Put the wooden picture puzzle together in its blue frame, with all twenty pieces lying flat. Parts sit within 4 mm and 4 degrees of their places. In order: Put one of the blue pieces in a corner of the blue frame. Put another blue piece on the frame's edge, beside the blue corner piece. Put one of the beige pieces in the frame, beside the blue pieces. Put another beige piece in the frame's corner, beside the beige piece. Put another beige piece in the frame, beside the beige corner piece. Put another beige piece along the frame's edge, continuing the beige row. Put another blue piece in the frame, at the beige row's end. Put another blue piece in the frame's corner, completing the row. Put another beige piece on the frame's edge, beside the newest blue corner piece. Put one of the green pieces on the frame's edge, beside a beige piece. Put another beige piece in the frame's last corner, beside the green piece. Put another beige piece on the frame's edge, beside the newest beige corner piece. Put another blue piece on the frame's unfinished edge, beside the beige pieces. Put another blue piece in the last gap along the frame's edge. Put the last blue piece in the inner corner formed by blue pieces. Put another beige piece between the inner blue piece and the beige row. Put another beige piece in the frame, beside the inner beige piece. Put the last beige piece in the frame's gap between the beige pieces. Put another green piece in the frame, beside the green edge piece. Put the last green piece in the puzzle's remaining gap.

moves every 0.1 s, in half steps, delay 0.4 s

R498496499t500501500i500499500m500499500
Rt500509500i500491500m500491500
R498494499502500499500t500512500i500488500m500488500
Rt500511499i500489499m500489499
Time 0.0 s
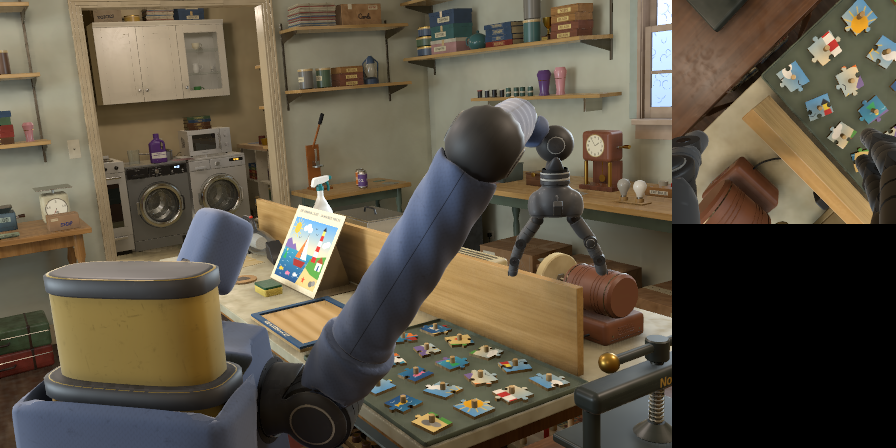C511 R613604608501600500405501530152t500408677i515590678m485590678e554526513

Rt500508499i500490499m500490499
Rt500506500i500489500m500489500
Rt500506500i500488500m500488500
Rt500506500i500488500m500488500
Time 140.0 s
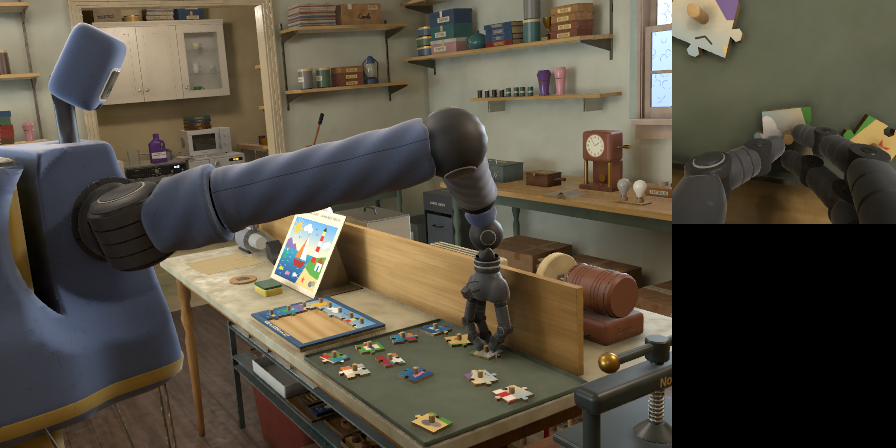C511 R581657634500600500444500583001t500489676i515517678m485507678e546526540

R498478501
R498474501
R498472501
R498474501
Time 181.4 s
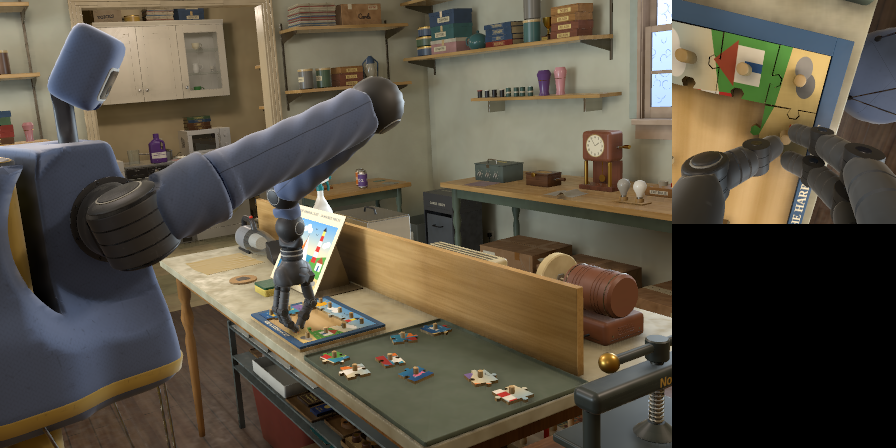C511 R463655692498600501420498441000t500488677i515513679m485507677e520511617

R498490499t500491501i500507501m500508501
R500474500t500492501i500504500
R506458500500502500500t500497500i500501500m500505501
R530442496500512500500m500503501e507462465
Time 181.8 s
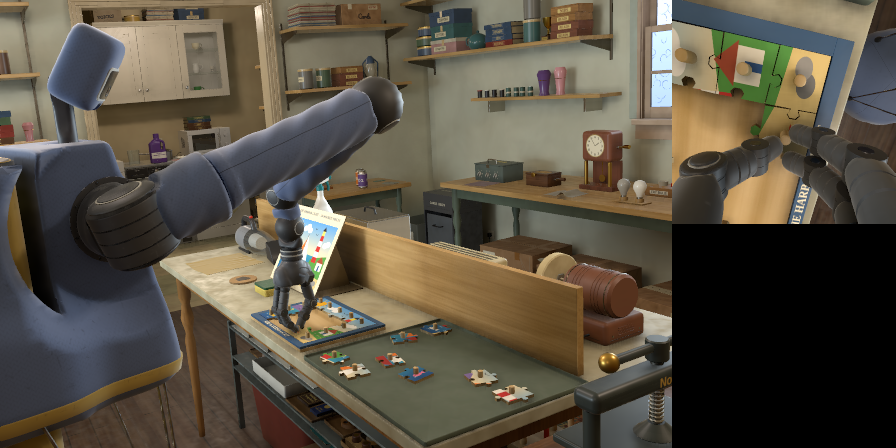C511 R463655692498600500420498441003t500487676i515515678m485510676e519511618

R556432492499522498500t500502500
R589434491499538498500t500501500
R609450489498552501500i500499500
R619466488498562501500
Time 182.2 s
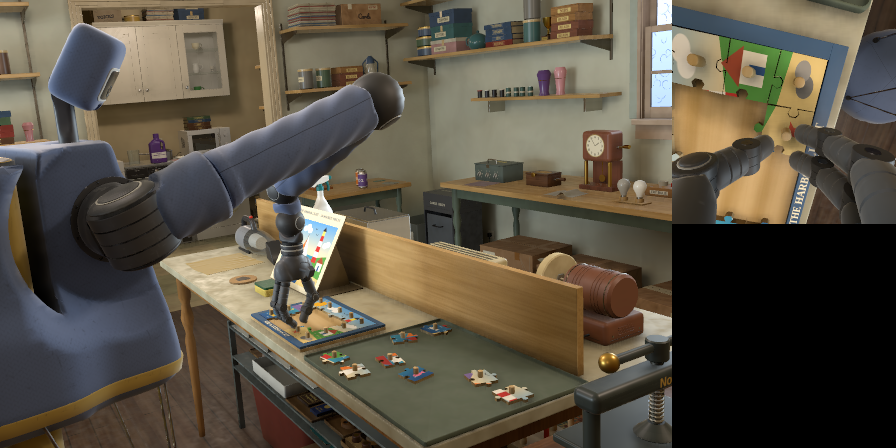C511 R464650692498600500419498441018t500478677i515520678m485517677e520508615

R623478487499568498500e534510436
R619486487499570498500e530514444
R619490487499570498500e527520449
R618496485499570498500e525526455
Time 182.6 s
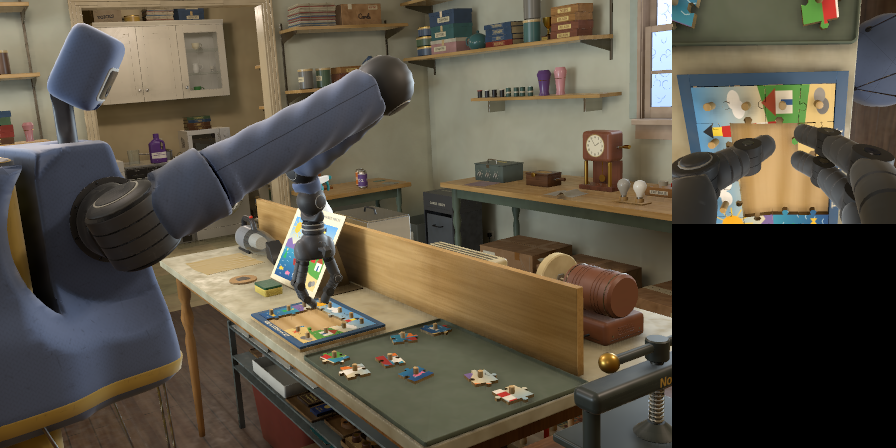C511 R483637689498600501406498466017t500479677i515520678m485518678e525501601

R620500484499570498500e524528460
R622506483499566498500
R622516483499562498500
R610530485499550498500
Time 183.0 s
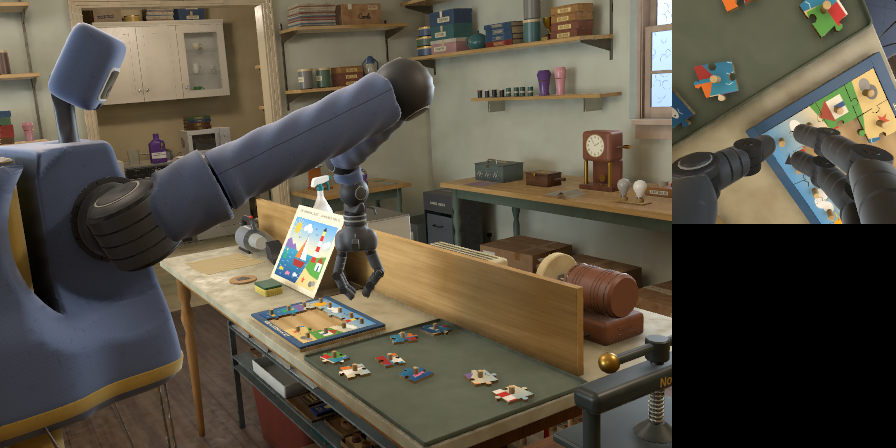C511 R510634686498600501402498518017t500480676i515519678m485519678e532504587

R597540489499538498500
R573546492499522496500e509538508
R546546495e504528513
R522540498499500498500
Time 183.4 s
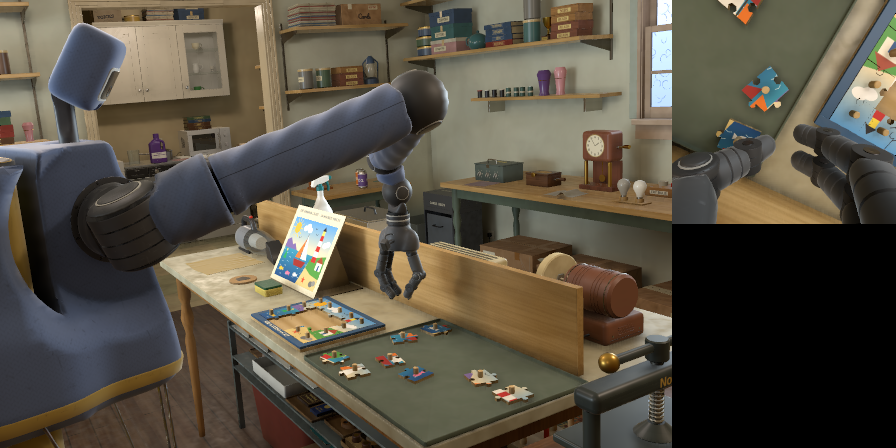C511 R538636682498600501423498564017t500480676i515519678m485519678e537511578

R506528500
R500514500
R498502501
hold
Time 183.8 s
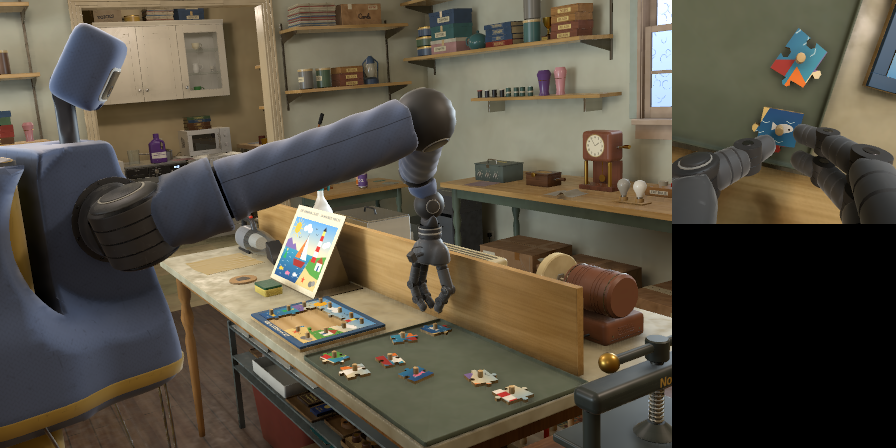C511 R555646679499600500437499577017t500480676i515519678m485519678e539519579

hold
hold
hold
hold
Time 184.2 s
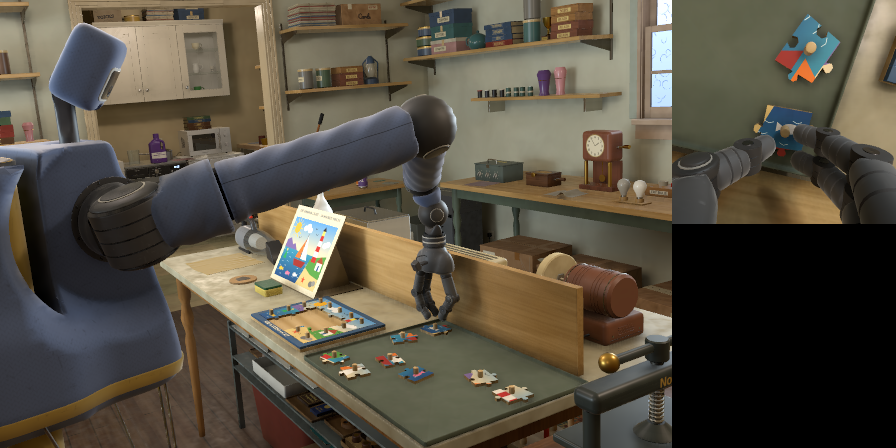C511 R557651679499600500437499577017t500480676i515519678m485519678e540521579

R498496499
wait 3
R500504500
R502512499
R500518500
R498518501
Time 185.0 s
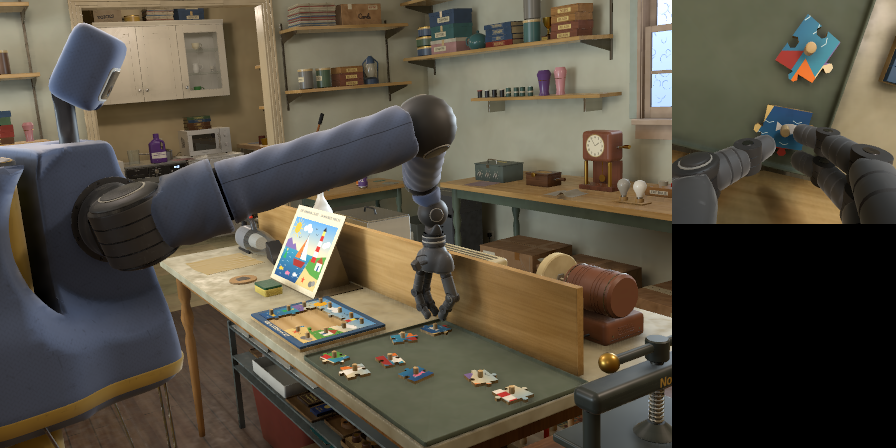C511 R557651679499600501437499577017t500480676i515519678m485519678e540521579

R496516501
R496512501
R496508501
R498504501t500504500i500495500m500496500
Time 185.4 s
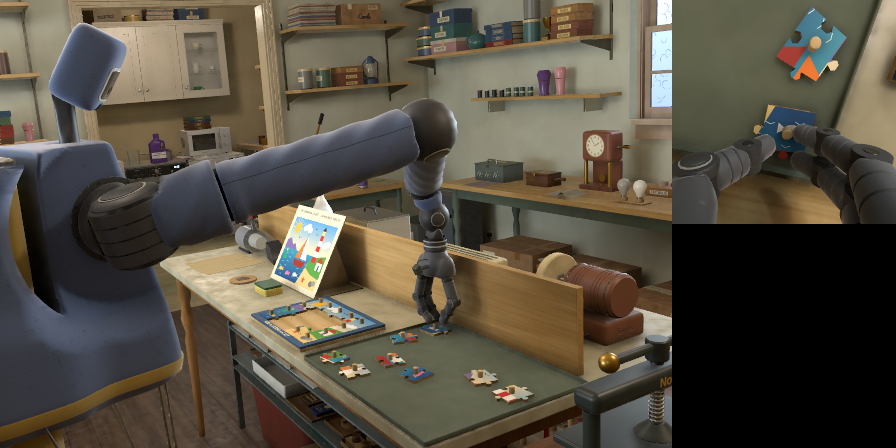C511 R558654679499600500437499577017t500480676i515519678m485519678e540523580

Rt500505500i500494500m500495500
Ri500494500m500495500
Rt500505500i500500499m500495500
Rt500505500m500495500
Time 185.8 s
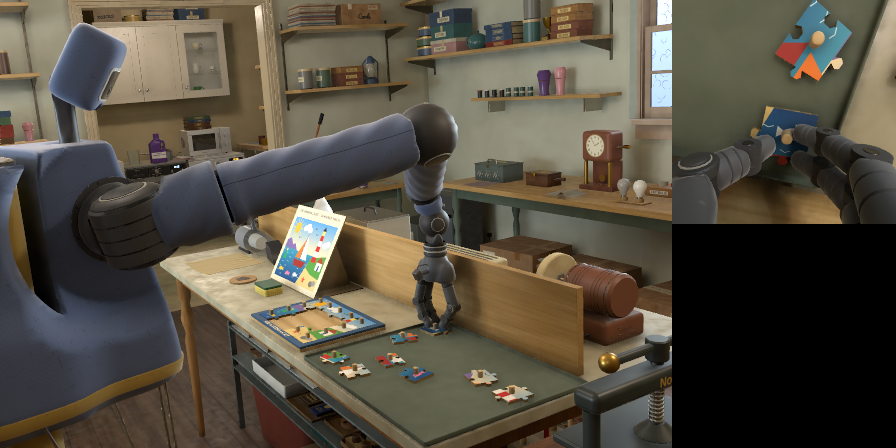C511 R557657679499600500437499577016t500480676i515519678m485519678e540525580

Rt500505500m500495500
Rt500505500m500495500
Rt500501500i500499500m500499500
Rt500502499i500496499m500498499
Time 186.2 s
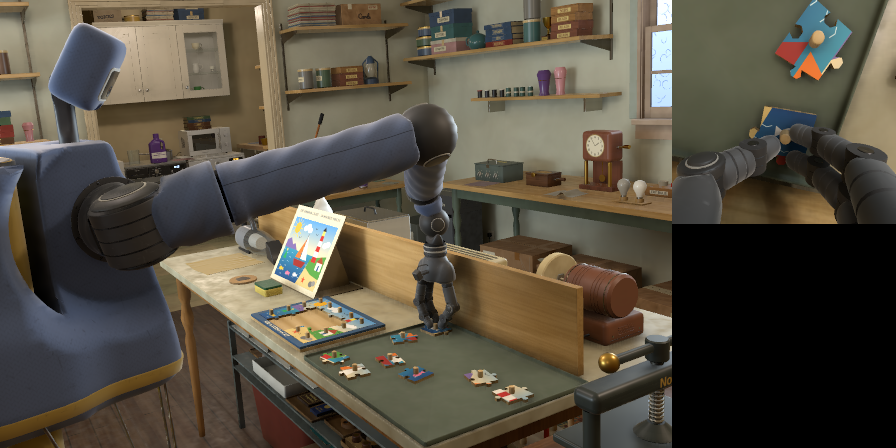C511 R558657679499600500437499577006t500485676i515515678m485513678e540525580

Rt500502498i500494498m500498498
R496498499t500504498i500494498m500497498
R496494499m500498499
R498488501i500495499
R498480501
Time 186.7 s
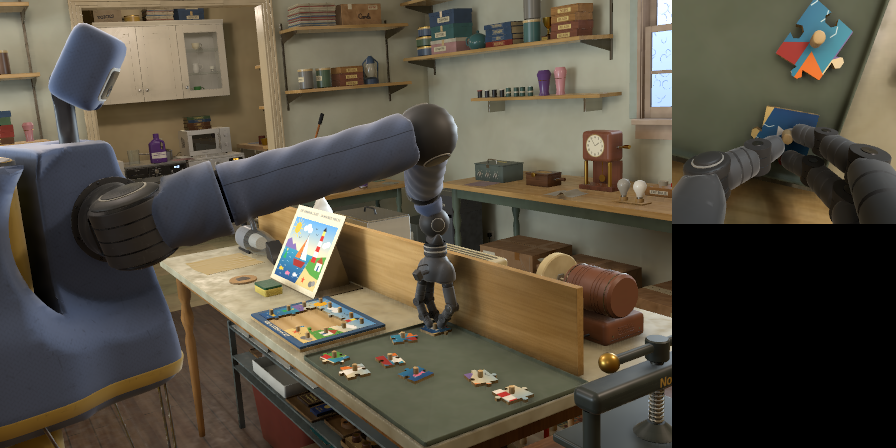C511 R558657679499600500437499577001t500489676i515517678m485508678e540525580

R496474499
R496472499
R498474501
R498480501
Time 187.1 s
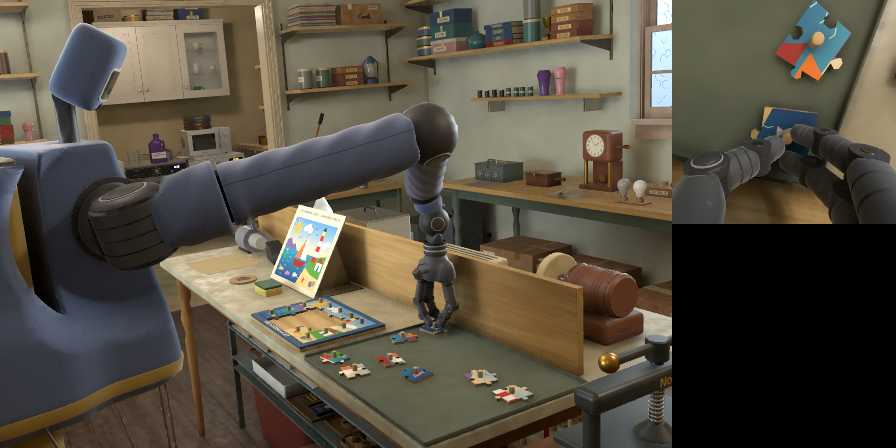C511 R558656679499600500437499577000t500489676i515516678m485506676e540525580

R498486501
Re497496505
hold
hold
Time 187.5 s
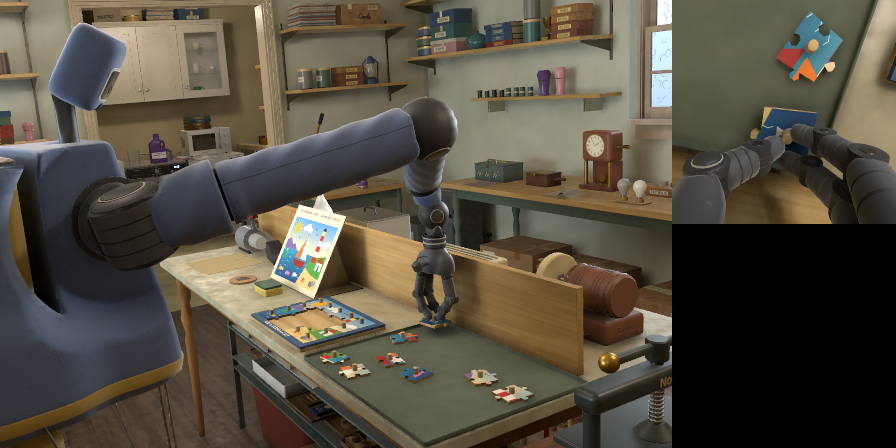C511 R557651679499600501437499577000t500489676i515516678m485506676e540522579

hold
R492478500
R480458504
R453440511
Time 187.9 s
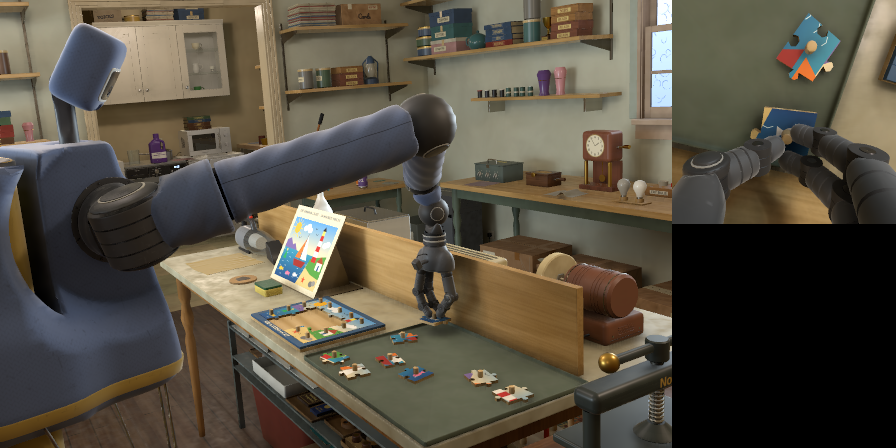C511 R557650679499600501437499577000t500489676i515516678m485506676e540521579

R424436518502502499500
R398446523500504500500e488472516
R381458528500504500500e486478529
R372474533500506500500e486490537
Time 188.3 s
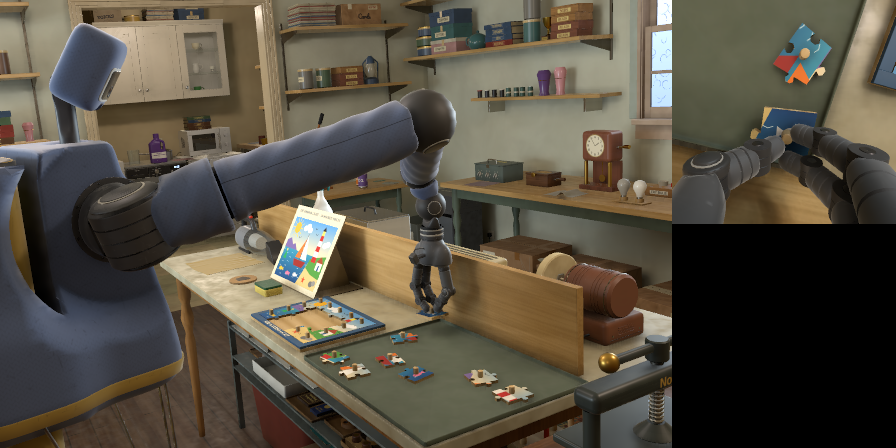C511 R555644680499600501437499577000t500489676i515516678m485505676e539519578

R368488532499506502500e486500546
R370496531499506502500e485506550
R372500531501506502500e481504556
R370502531501506502500
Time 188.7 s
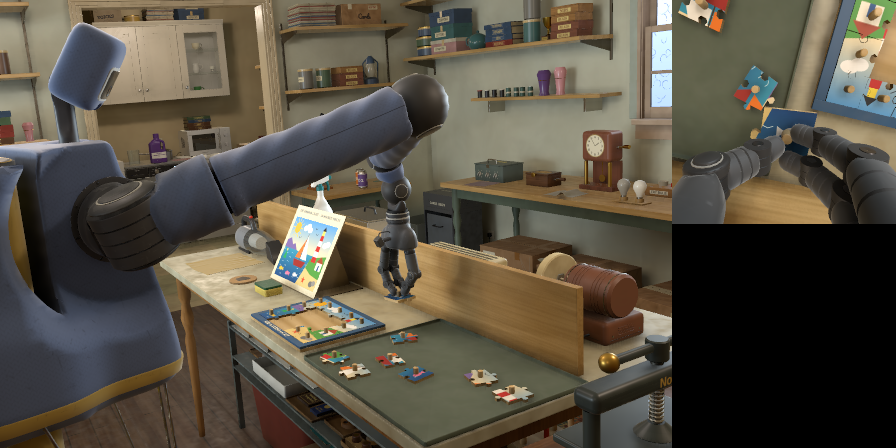C511 R532634686500600502439499579000t500489676i515516678m485505676e537511580

R369504529501506502500
R372512531501506502500
R373522530500506500500e468522578
R383534527500504500500t500503499i500494498e468526576
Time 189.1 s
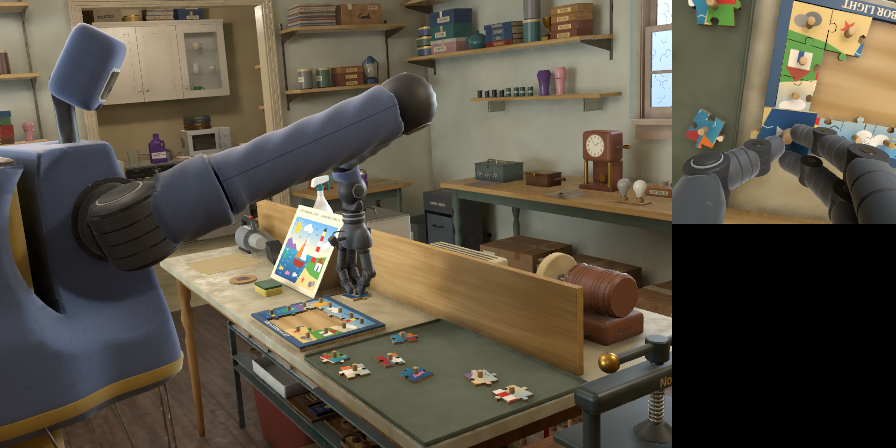C511 R504633693500600502443498582000t500489676i515516678m485505676e533510591

R393544527501502502500e472536568
R420548519501502502500e477542557
R445550512e485542542
R469542507e493536525
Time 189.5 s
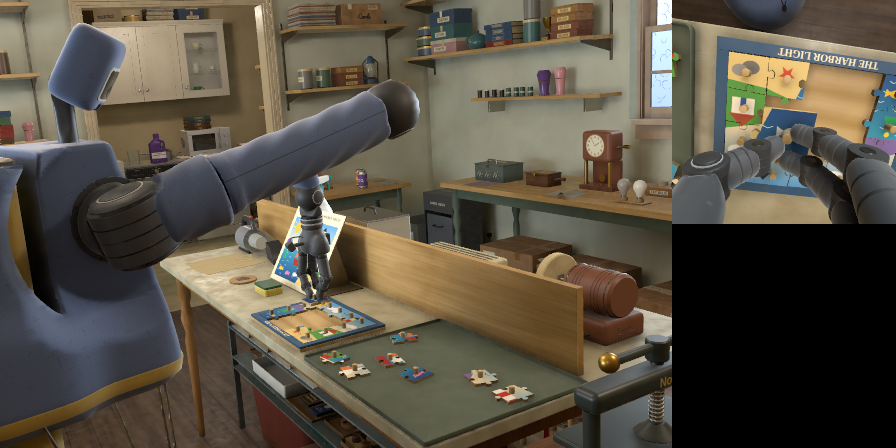C511 R476637700500600502447498585000t500489676i515516678m485505676e526513607

R485532504e501528510
R492516502
hold
hold
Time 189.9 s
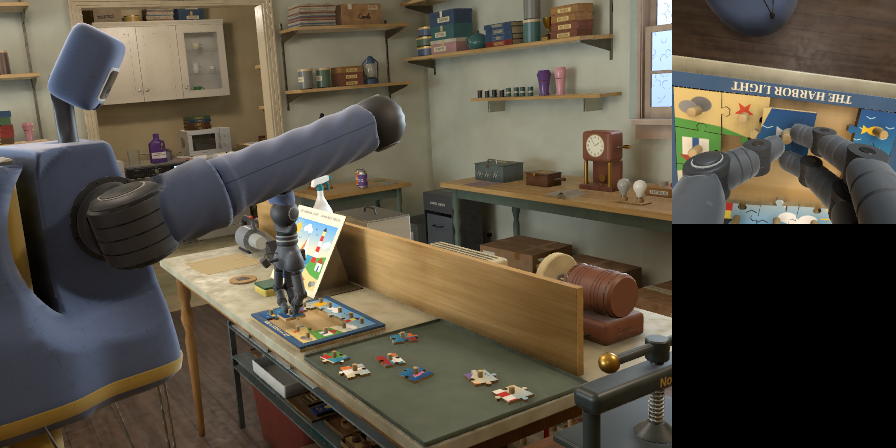C511 R460648703500600502448498585000t500489676i515515678m485505676e520521621

hold
R498498499
R497498497502502499500
R497500497
hold
R496502499
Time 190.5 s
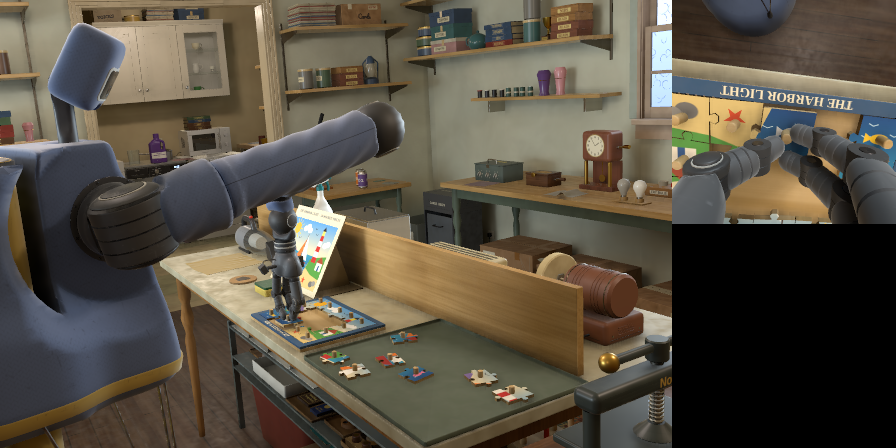C511 R459652704499600502448498585000t500489676i515515678m485505676e520524623

R496502499
R498504501
R498504501
R498504499
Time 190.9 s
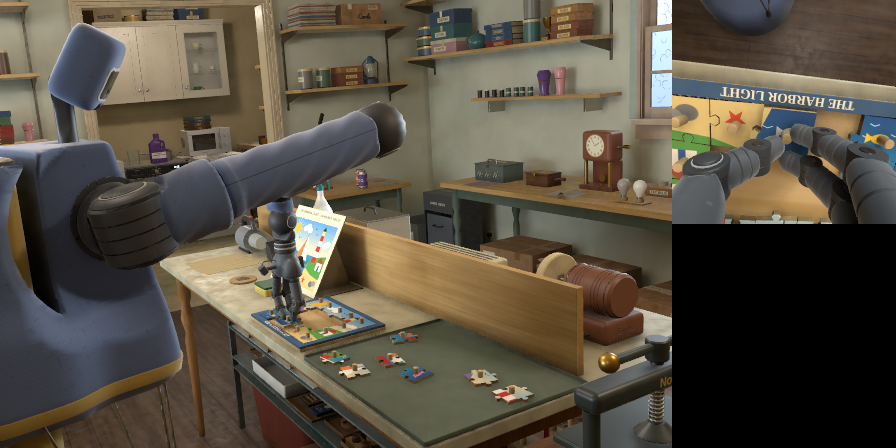C511 R459652703500600503448497586000t500489676i515515678m485505676e520524622

R498504499
R498504501
R496506501
R496504501
